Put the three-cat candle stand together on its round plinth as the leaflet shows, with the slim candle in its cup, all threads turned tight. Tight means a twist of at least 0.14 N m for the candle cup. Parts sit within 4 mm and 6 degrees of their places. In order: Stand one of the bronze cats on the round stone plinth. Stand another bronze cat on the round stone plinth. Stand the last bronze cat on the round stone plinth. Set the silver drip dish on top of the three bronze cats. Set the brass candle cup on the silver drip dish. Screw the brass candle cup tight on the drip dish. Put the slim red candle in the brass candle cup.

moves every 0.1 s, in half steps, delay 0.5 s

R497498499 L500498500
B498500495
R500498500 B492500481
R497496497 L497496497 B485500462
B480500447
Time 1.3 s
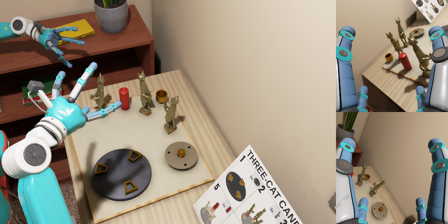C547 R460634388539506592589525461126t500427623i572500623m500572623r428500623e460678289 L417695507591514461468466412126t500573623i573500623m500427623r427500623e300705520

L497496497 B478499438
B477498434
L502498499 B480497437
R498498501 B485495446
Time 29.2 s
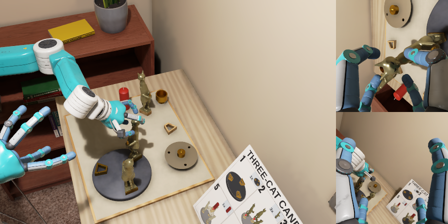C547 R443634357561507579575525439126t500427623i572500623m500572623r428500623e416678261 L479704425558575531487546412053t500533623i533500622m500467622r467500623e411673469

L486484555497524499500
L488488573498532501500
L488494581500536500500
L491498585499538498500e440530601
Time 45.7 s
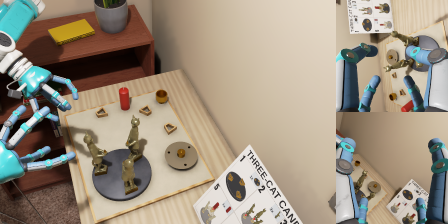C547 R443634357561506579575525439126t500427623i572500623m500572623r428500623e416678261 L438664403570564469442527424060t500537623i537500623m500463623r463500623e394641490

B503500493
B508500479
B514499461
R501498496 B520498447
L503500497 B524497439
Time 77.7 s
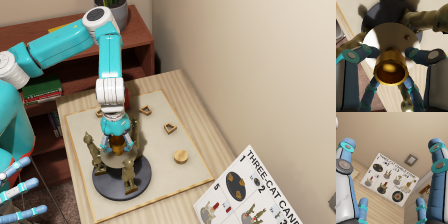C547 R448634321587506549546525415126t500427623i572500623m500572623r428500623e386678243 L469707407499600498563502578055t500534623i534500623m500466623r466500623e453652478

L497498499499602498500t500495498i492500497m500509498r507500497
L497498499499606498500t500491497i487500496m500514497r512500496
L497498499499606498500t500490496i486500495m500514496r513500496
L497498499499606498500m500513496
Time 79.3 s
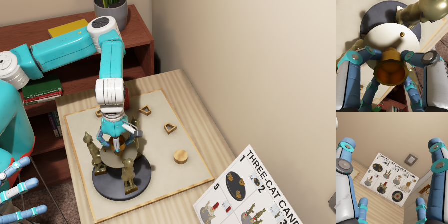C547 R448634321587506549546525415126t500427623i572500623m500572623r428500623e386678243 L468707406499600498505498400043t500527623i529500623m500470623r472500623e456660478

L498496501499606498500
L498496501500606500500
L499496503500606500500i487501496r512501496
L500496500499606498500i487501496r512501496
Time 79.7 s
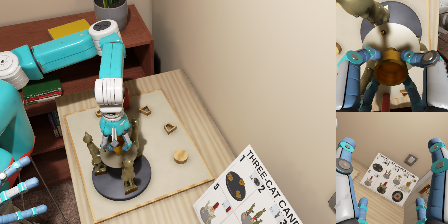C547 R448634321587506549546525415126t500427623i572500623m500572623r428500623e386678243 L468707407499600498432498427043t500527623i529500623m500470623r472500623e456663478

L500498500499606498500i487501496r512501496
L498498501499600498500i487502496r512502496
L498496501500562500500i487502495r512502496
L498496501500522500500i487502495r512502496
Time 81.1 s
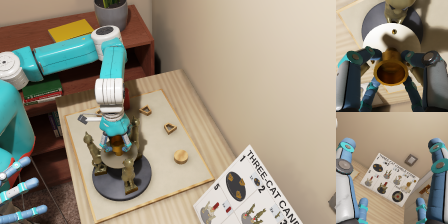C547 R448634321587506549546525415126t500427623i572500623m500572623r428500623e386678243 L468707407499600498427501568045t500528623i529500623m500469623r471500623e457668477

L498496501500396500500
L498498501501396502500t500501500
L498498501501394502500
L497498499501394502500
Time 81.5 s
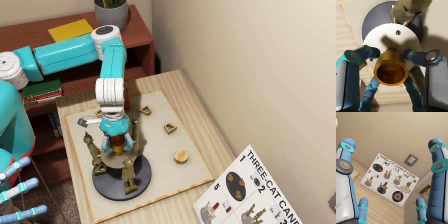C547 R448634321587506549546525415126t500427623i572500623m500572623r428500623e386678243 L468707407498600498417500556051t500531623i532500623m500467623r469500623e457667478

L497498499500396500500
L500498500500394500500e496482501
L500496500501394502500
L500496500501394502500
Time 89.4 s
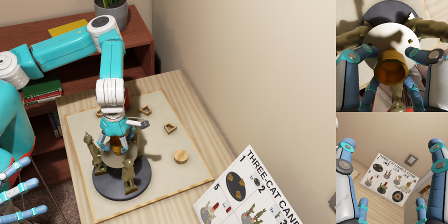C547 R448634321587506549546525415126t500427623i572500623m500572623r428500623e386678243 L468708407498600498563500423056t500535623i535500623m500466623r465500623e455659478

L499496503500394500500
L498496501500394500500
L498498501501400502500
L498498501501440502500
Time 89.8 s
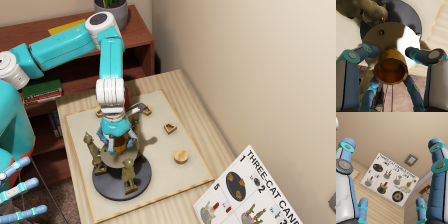C547 R448634321587506549546525415126t500427623i572500623m500572623r428500623e386678243 L469708406498600498599501490056t500535623i535500623m500466623r465500623e455656478

L498498501500478500500
hold
hold
L500498500500502500500t500496500i495500500m500504500r504500500
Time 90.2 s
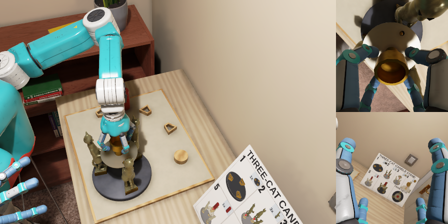C547 R448634321587506549546525415126t500427623i572500623m500572623r428500623e386678243 L469708407499600498577502564056t500535623i535500623m500466623r465500623e454653478

Lt500495500m500505500
L498498501500502500500i495500500m500505500r504500500
L498496501500510500500t500495500i494500500m500505500r504500500
L498496501499546498500t500496500i500500499m500502500r504500500
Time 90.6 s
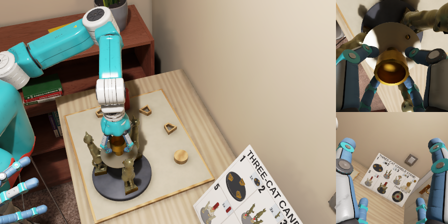C547 R448634321587506549546525415126t500427623i572500623m500572623r428500623e386678243 L469708407499600498564503577056t500535623i535500623m500466623r465500623e453652478

L497498499499582498500t500499500m500500499r504500500
L497498499500600500500t500498500i495500499m500504499r502500500
L497498499500604500500t500494498i488500497m500510497r507500498
L497498499499604498500t500492497i486500497m500512497r509500497
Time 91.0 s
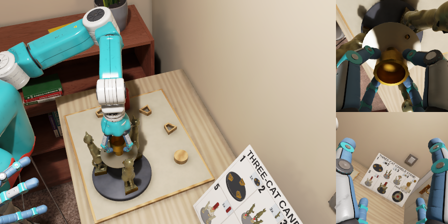C547 R448634321587506549546525415126t500427623i572500623m500572623r428500623e386678243 L469708407499600498565503576047t500530623i531500624m500469623r469500623e454652478

L497498499499604498500e502506499
L497498499499604498500
L497496499499604498500i489500497
L497498499499604498500
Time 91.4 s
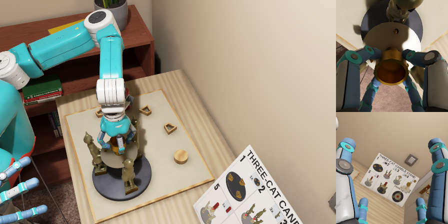C547 R448634321587506549546525415126t500427623i572500623m500572623r428500623e386678243 L469708407498600498597502525045t500529623i530500623m500470623r471500623e454654478

L497498499499604498500
L497498499499604498500
L497498499499604498500
L497498499499602498500
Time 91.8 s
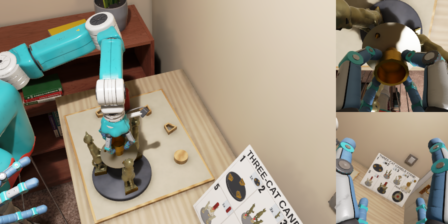C547 R448634321587506549546525415126t500427623i572500623m500572623r428500623e386678243 L468708407498600498591501459044t500528623i529500623m500471623r472500623e455656478

L497498499500604500500
L498498501500604500500e501506502
L498496501497604499500
L498496501499604498500
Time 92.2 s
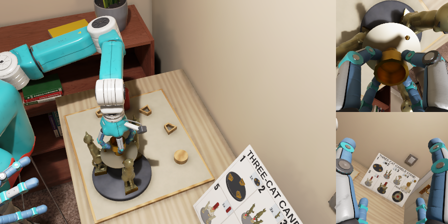C547 R448634321587506549546525415126t500427623i572500623m500572623r428500623e386678243 L468708407499600498527499404044t500528623i529500623m500471623r472500623e456660478

L498498501499604498500
L498498501499604498500
L498496501500602500500
L498496501500590500500
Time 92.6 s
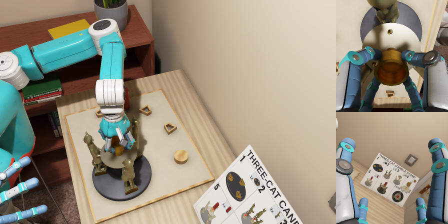C547 R448634321587506549546525415126t500427623i572500623m500572623r428500623e386678243 L468708407498600498461498408044t500528623i529500623m500471623r472500623e456662478

L498498501500578500500
L498498501499574498500
L498498501499572498500
L500498500500572500500e500500500
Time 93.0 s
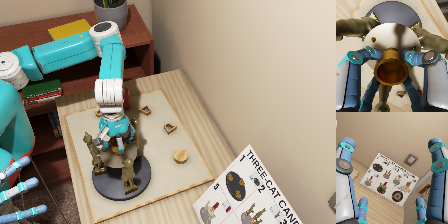C547 R448634321587506549546525415126t500427623i572500623m500572623r428500623e386678243 L468708407499600498404499470044t500528623i529500623m500471623r472500623e456664478

L500498500500566500500
L498498501500542500500
hold
L500498500500496500500
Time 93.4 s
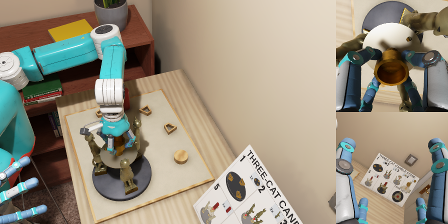C547 R448634321587506549546525415126t500427623i572500623m500572623r428500623e386678243 L468708407499600498404500529044t500528623i529500623m500471623r472500623e457666478

hold
hold
hold
hold
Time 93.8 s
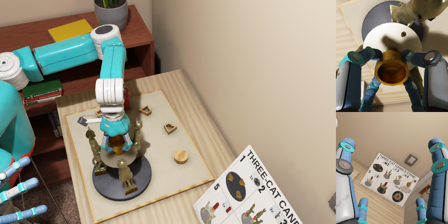C547 R448634321587506549546525415126t500427623i572500623m500572623r428500623e386678243 L468708407499600498422500562044t500528623i529500623m500471623r471500623e457667478

L499498498500484500500
L499498498500466500500
L497498499500458500500
L498496501500462500500
L498496501500476500500
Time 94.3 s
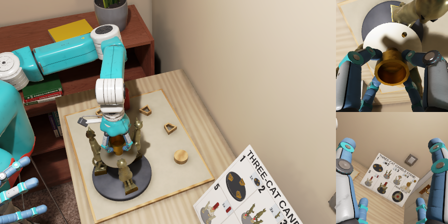C547 R448634321587506549546525415126t500427623i572500623m500572623r428500623e386678243 L468708407499600498420500559044t500529623i529500623m500471623r471500623e457667478

hold
hold
Lt500494498i492501497m500507498r507501498
L498494501t500498499i497500499m500502499r502500499
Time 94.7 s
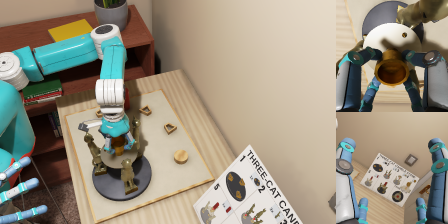C547 R448634321587506549546525415126t500427623i572500623m500572623r428500623e386678243 L468708407499600498408500538044t500528623i529500623m500471623r471500623e457666477

Lt500501500i501500500m500499500r499500500
Lt500502500i502500500m500498500r498500500
Lt500503500i503500500m500497500r497500500
L498492501t500504500i504500500m500496500r496500500
L498478501t500509500i509500500m500492500r492500500
L498458501
L497440503
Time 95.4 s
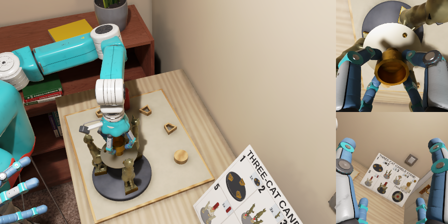C547 R448634321587506549546525415126t500427623i572500623m500572623r428500623e386678243 L468708407499600498405499532046t500529623i529500623m500470623r470500623e457666477

L496432508499498498500m500497500r497500500e490452501
L497440516497496499500e482450516
L496454527495494497500e478466530
L494464548494492495500e470478550
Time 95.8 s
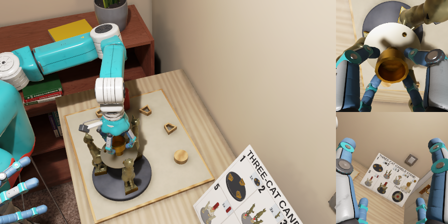C547 R448634321587506549546525415126t500427623i572500623m500572623r428500623e386678243 L468707407499600498405500532053t500533623i533500624m500467623r467500623e457665477

L492472568493488492500e459490570
L492484587491484490500e442498590
L491496597488482489500
L490506602486482490500
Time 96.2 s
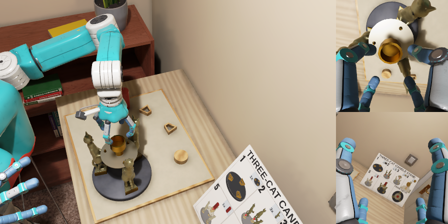C547 R448634321587506549546525415126t500427623i572500623m500572623r428500623e386678243 L468693408500600497405501530065t500540623i539500624m500461623r461500623e455656478

L492514599488482489500
L492520599488482489500
L492524599488480489500
L490528595488480489500
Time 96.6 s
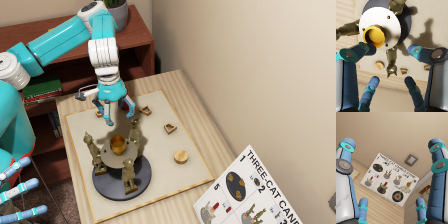C547 R448634321587506549546525415126t500427623i572500623m500572623r428500623e386678243 L467687422506599492403507522066t500540623i540500624m500461623r461500623e446653493

L492532593488482489500
L492538595488482489500
L492542593488482489500
L492546587488480489500e409478497
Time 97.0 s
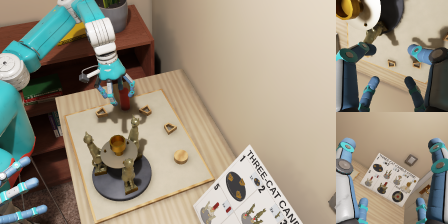C547 R448634321587506549546525415126t500427623i572500623m500572623r428500623e386678243 L466691444516597484402517507066t500540623i540500624m500461623r461500623e424654514

L494552580488482489500
L495560569489484491500
L496562554492488494500
L498552532496492495500
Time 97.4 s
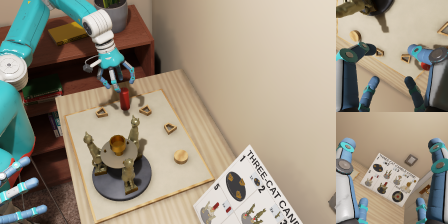C547 R448634321587506549546525415126t500427623i572500623m500572623r428500623e386678243 L465697462525594479403524493066t500540623i540500624m500461623r461500623e395648522

L500534513
L499518503
hold
hold
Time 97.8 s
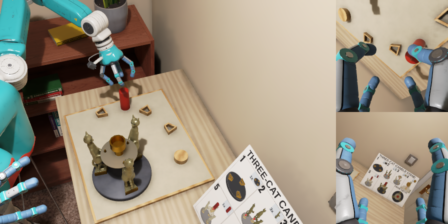C547 R448634321587506549546525415126t500427623i572500623m500572623r428500623e386678243 L464710482537589474408531476066t500540623i540500624m500461623r461500623e380644521

hold
L500506500t500498500i496500499m500504499r504500500
L501516502t500494499i490500498m500510498r509500499
L501528504t500498500i496500499m500503500r503500500
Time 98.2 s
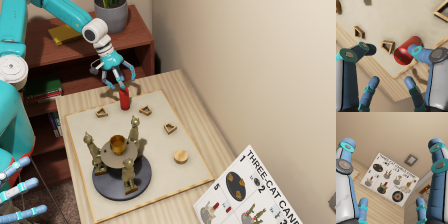C547 R448634321587506549546525415126t500427623i572500623m500572623r428500623e386678243 L464718486540588474410533472066t500540623i540500624m500461623r461500623e380644521

L501538504t500501500i502500500m500498500r498500500
L498546501i505500501m500495501
L498548501
L498540501
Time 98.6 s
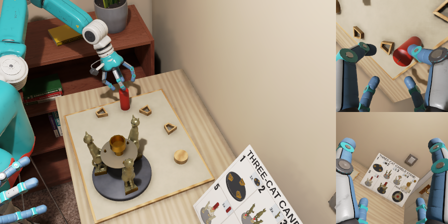C547 R448634321587506549546525415126t500427623i572500623m500572623r428500623e386678243 L464719486540588474410533472065t500539623i539500623m500461623r461500623e380644521

L500526500
L500512500
hold
L498498501
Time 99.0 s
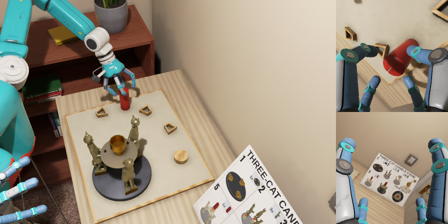C547 R448634321587506549546525415126t500427623i572500623m500572623r428500623e386678243 L464729487540588474410532472062t500538623i537500623m500463623r463500623e384645522

hold
Lt500496500i496500500m500504500r503500500
L498498501t500488500i488500500m500512500r511500500
L498500501i488500500
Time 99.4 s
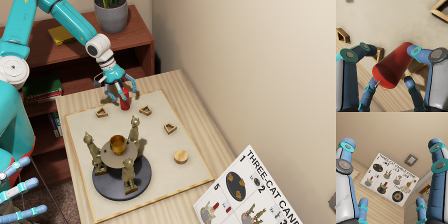C547 R448634321587506549546525415126t500427623i572500623m500572623r428500623e386678243 L465734487540588474410533472063t500538623i538500623m500462623r462500623e388647523

Lt500489500i488500500m500512500r511500500
Lt500496500i495500500m500505500r510500500
Lt500496500i495500500m500505500r504500500
Lt500499500i497500499m500503499r501500500
Lt500495498i491500497m500508497r505500498
Lt500496498i493500497m500506497r504500498
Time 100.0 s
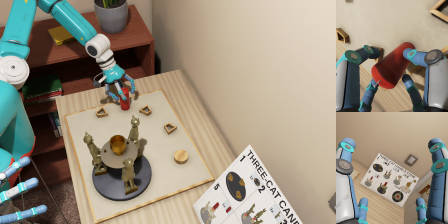C547 R448634321587506549546525415126t500427623i572500623m500572623r428500623e386678243 L464734487540588474410533472050t500531623i532500623m500468623r467500623e388647523

Lm500505498
Lr504500498
hold
Lr505500498
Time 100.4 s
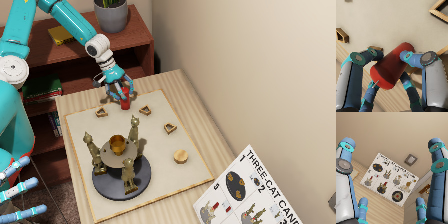C547 R448634321587506549546525415126t500427623i572500623m500572623r428500623e386678243 L464735487540588474410533472038t500525623i526500624m500474624r474500623e388647523

L500496500m500506498
L500484500
L498468501t500496499
L497448499
L499432496i493500498r506500499
L499416492t500495498m500507498r506500498
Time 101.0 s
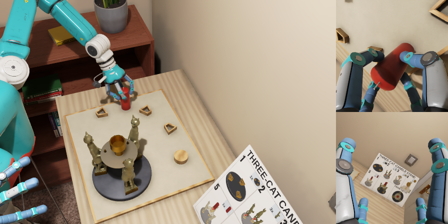C547 R448634321587506549546525415126t500427623i572500623m500572623r428500623e386678243 L464735487540588474410533472037t500525623i525500623m500475623r474500622e388647523

L500406485r507500498
L500400475e476500497
L501400464
L502404453501500502500
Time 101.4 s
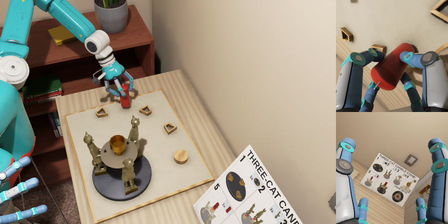C547 R448634321587506549546525415126t500427623i572500623m500572623r428500623e386678243 L464729487540588474410533472036t500525623i525500623m500475623r474500622e385645522

L501410445
L502416434
L504422425
L506430418
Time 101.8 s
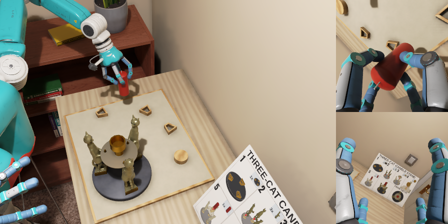C547 R448634321587506549546525415126t500427623i572500623m500572623r428500623e386678243 L465709483540588474410533472036t500525623i525500623m500475623r475500623e378643521

L506440412
L504450406500500500500
L505458402
L505466398e637520455
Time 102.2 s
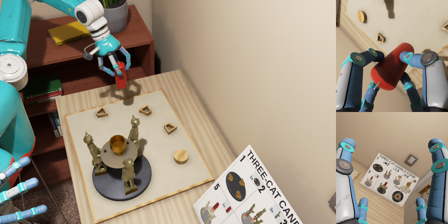C547 R448634321587506549546525415126t500427623i572500623m500572623r428500623e386678243 L465692473539589475409532472036t500525623i525500623m500475623r475500623e382644521

L505476396500500500500
L502488394
L503500396
L505514402500500500500
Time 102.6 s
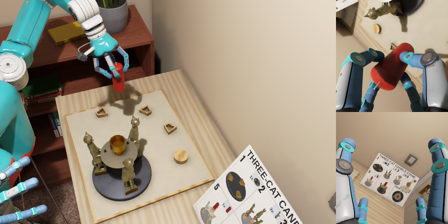C547 R448634321587506549546525415126t500427623i572500623m500572623r428500623e386678243 L466677452538589475409531472036t500525623i525500623m500475623r475500623e403649521

L503528411
L501536430
L500538454
L499532477
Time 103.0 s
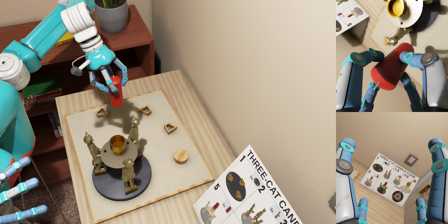C547 R448634321587506549546525415126t500427623i572500623m500572623r428500623e386678243 L467673430538589475409531472036t500525623i525500623m500475623r475500623e431652508

L498524492
L497512499
hold
hold
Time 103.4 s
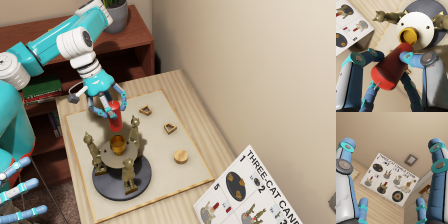C547 R448634321587506549546525415126t500427623i572500623m500572623r428500623e386678243 L468677412538589475409531472036t500525623i525500623m500475623r475500623e446653492

hold
L498500501
L498502501501500502500
L500504500501500504500
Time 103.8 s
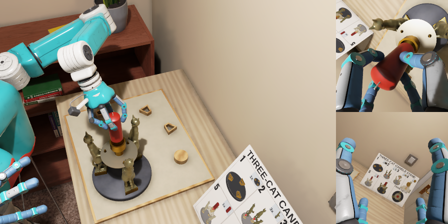C547 R448634321587506549546525415126t500427623i572500623m500572623r428500623e386678243 L468684407538589475409531472036t500525623i525500623m500475623r475500623e449656490

L500504500501500504500
L500506500
L498508501
L498508501e498498501
L498506501
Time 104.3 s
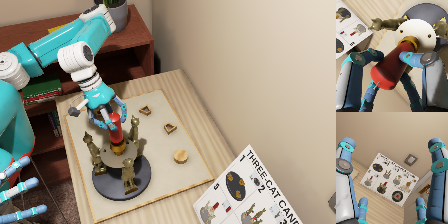C547 R448634321587506549546525415126t500427623i572500623m500572623r428500623e386678243 L468685407538589475409531472036t500525623i525500623m500475623r475500623e449656490

L498506501
L498508501
L498508501i492501498r507501498
L498506501i492501497r507501497
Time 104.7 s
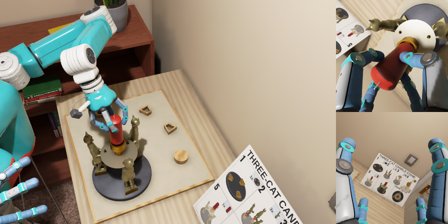C547 R448634321587506549546525415126t500427623i572500623m500572623r428500623e386678243 L468687407536590475408529472036t500525623i525500623m500475623r475500623e449657490

L498506501i493501497r507501497
L498506501i493501497r507501497
L498508501i493501498r507501498
L498508501
